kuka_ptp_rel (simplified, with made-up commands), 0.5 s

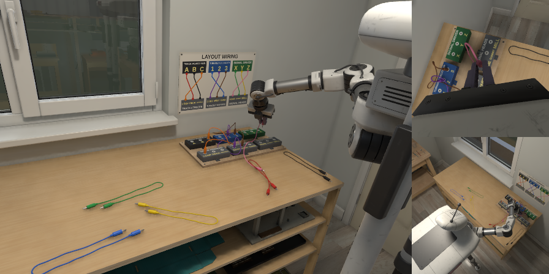R joints 52 105 -108 93 -113 79 -74, 847 -196 159, 30 -52 -80, -86 -50 0, 11. Torso joints 682. Base. Camera -75 671 616, 78 -47 -41, -49 -87 7

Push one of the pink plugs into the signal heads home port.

PTP_REL {A1 -2.15, A2 -4.40, A3 -4.85, A4 -3.16, A5 -5.63, A6 -3.02, A7 2.75}
GRIP(0.0)
